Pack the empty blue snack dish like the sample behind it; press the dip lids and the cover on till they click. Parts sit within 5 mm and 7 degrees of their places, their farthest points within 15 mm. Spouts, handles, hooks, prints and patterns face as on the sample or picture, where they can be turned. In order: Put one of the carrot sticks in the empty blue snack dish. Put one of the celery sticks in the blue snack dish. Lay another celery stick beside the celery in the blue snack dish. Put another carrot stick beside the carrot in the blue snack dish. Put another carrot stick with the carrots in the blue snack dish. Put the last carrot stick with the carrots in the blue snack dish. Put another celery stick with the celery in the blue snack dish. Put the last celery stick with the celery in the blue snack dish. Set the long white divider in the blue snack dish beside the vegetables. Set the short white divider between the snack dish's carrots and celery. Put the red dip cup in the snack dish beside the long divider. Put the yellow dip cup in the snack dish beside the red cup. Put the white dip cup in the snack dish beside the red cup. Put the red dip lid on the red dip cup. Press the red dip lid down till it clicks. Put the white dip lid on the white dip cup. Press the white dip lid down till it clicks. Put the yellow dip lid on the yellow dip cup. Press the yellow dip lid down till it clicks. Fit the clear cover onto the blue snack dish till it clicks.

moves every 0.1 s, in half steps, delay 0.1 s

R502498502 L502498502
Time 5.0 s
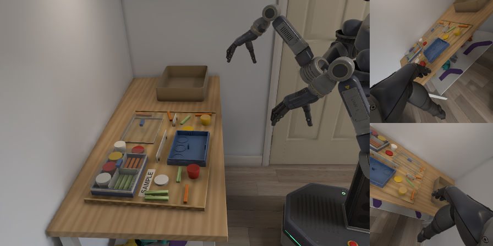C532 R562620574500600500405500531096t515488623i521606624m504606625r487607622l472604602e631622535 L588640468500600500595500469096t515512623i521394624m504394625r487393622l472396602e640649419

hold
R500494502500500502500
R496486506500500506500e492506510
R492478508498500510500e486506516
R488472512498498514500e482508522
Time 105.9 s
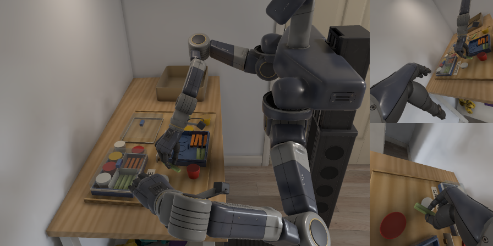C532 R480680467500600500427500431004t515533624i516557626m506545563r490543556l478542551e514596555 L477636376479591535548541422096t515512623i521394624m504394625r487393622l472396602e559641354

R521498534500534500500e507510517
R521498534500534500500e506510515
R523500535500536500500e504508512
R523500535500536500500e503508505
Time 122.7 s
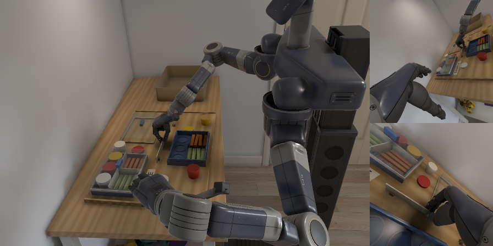C532 R467687519499600500401499515000t515538624i524552626m506553625r490540566l479539560e532614582 L477636376479591535548541422096t515512623i521394624m504394625r487393622l472396602e558642354

R503498501t506541475i494478488m498480487
R503486501t506539476r500500497l501500497
R503470501r500500497
R503450501m498481488l501501498e498462501
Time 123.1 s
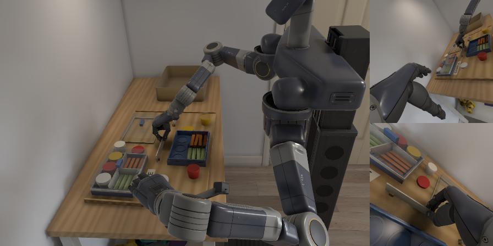C532 R467685519499600500401499515000t515541623i523552625m507552624r490540562l479539556e532614582 L477636376479591535548541422096t515512623i521394624m504394625r487393622l472396602e558642354

R509436500r500500497l500500498
R538448495
R569470493r500501497l500500498
R585488489e518490513
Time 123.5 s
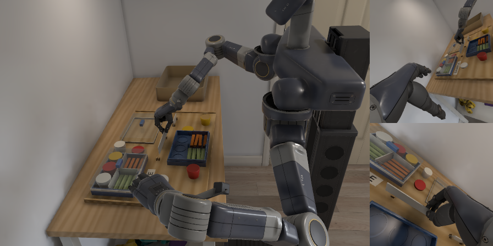C532 R473674518499600500401499515000t515541623i523552625m506552624r490540559l479539554e534606583 L477636376479591535548541422096t515512623i521394624m504394625r487393622l472396602e558642354

R591498488e515492510
R585502489r500501498l500501499e513502507
R573508488e506510506
R546516493501500497500
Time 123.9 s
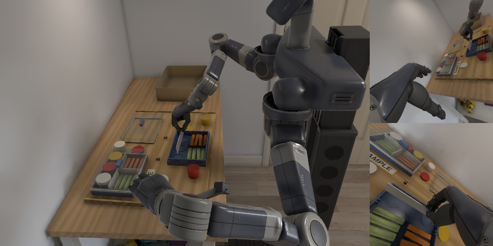C532 R492674516499600500401499515000t515541623i523552625m506552624r490541557l479540552e538605586 L478636376479591535548541422096t515512623i521394624m504394625r487393622l472396602e558642354

R520522499r499501499l500501499
R507520501
hold
hold
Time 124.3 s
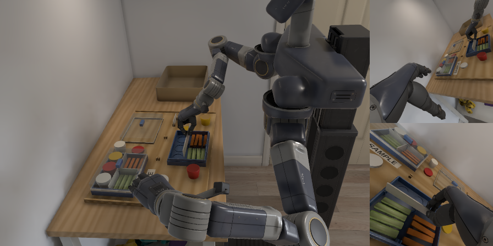C532 R496677515500600500401500515000t515541623i523552625m506552624r490542556l478541551e538608586 L477636376479591535548541422096t515512623i521394624m504394625r487393622l472396602e559642354

hold
R501504502498498505500
R501508502497496511500
R503504501498498508500
R503500501
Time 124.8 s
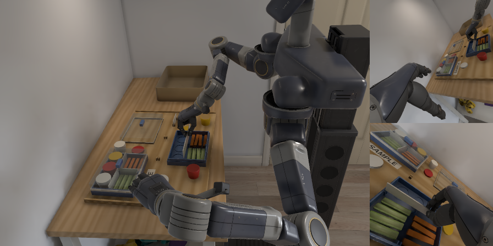C532 R495678515496600499401496514000t515541623i523552625m506552624r490542556l478542551e539610587 L477636376479591535548541422096t515512623i521394624m504394625r487393622l472396602e559642354

hold
hold
R503502501
R503502501501500502500
